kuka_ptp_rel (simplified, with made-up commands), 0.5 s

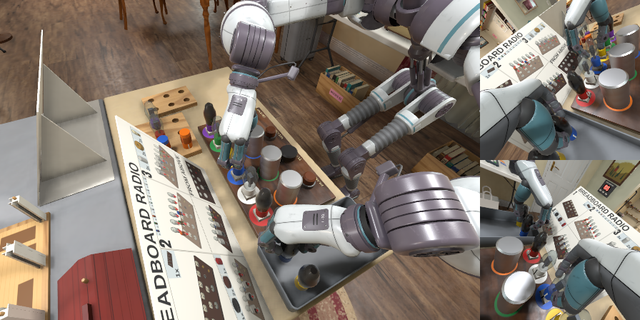R joints 118 9 -74 84 65 -68 25, 796 254 110, 1 2 -100, 65 76 2, 29, tips 21 33 153, 30 83 154, 5 82 154. L joints 77 64 -21 94 80 -78 -15, 765 491 86, 0 1 -100, -86 51 0, 29, tips 22 -32 153, 31 -81 154, 6 -81 154. Torso joints 282. Camera 921 612 562, -21 -59 -78, -95 33 1

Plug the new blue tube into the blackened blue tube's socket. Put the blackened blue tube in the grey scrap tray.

R: PTP_REL {A1 -0.47, A2 0.03, A3 -0.20, A4 0.13, A5 -0.45, A6 0.29, A7 0.12}
R: GRIP(14.4)
L: GRIP(14.7)
L: SET_thumb({thumb_x 0.0, thumb_y 1.4, thumb_z 0.5})
L: SET_index({index_x 0.0, index_y -1.2, index_z 0.4})
